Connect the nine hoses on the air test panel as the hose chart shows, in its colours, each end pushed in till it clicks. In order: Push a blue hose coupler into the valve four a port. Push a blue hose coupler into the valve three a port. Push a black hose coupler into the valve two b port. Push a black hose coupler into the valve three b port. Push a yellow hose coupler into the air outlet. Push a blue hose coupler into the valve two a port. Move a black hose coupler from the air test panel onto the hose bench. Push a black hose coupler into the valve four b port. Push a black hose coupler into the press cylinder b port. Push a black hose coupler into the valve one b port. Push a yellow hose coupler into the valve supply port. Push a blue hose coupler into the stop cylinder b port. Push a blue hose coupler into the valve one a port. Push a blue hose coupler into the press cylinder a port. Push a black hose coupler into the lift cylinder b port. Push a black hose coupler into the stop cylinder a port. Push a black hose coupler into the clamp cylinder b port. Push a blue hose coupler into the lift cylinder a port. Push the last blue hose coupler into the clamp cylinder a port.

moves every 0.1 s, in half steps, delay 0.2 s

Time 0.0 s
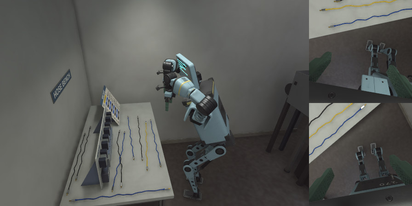C529 R530673618500600500529500596110e562641684 L530669544500600501529500596110e580636488

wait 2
L492504497500498500500
L481510493500494500500e481510491
L471516489498488501500e466520485
L458524486499484503500e457526483
L448532482502480504500e451534479
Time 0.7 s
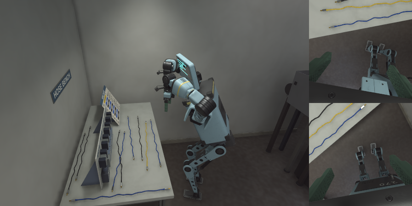C529 R530673618500600500529500596110e562641684 L527671542499600500525500597110e576638487

L439540477502476504500e444546475
L434550471502470504500e439558473
L429560466502464504500e440568470
L427568461504458505500e444578469
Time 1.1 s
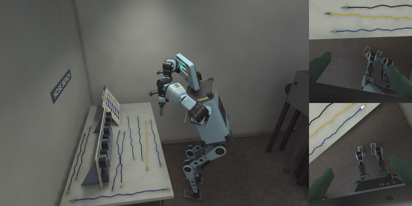C529 R530673618500600500529500596110e562641684 L514679537497600501506499600110e564647482

L426580455504450505500e450590468
L431588446504446505500e462596471
L437596439503440503500e474600472
L447600432503436503500e487604473
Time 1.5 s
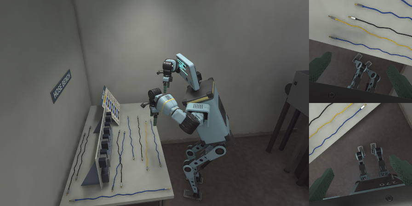C529 R529673618500600500529500596110e562641684 L496699526494600503465495594110e554666475

L460606424501434502500e500602476
L473608418498434501500e515598475
L487604414496434500500
L501600411495434498500
